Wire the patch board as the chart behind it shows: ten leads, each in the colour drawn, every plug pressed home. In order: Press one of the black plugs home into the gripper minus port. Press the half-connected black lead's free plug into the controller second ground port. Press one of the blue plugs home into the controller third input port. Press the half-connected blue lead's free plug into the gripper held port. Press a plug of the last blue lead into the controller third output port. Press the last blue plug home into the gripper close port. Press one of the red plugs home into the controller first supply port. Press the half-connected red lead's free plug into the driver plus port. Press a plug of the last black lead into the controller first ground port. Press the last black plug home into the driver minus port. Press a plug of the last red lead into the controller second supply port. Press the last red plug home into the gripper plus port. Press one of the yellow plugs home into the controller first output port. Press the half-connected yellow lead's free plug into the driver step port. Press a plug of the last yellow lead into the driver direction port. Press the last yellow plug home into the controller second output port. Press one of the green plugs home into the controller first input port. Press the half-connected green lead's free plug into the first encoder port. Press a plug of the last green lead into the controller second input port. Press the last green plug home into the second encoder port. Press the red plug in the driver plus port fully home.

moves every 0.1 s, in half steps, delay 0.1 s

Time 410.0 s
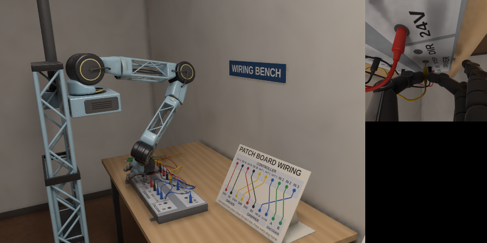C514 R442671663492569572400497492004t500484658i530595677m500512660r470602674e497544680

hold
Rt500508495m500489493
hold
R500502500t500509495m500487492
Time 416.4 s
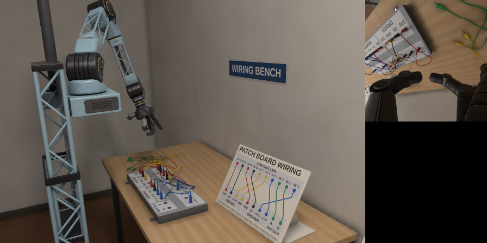C514 R449632716531593481525512596015t500480658i530624657m500518660r470624657e393458716

R500502535517580493500e528506503
R500502535517580493500
R499502538517578495500
R500504541517578495500
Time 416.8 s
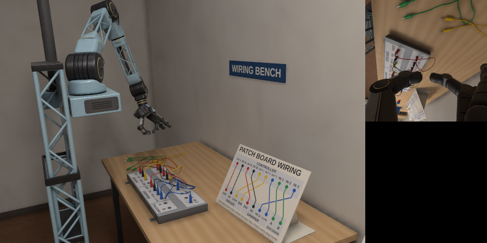C514 R448632723524594475575498566015t500480658i530624657m500518660r470624657e398459717

R503506547517580495500
R502506549515580495500
R503508553514578496500
R504510555514578496500
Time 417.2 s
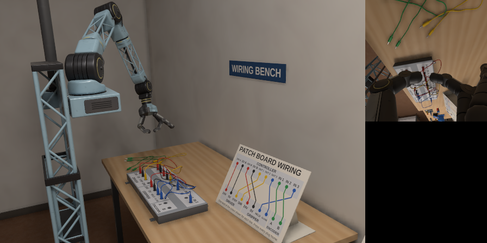C514 R448633735511596475599489505015t500480658i530624657m500518660r470624657e402463719

R504512559513578494500
R503520562510578493500
R504542564508574494500
R503570557507564495500
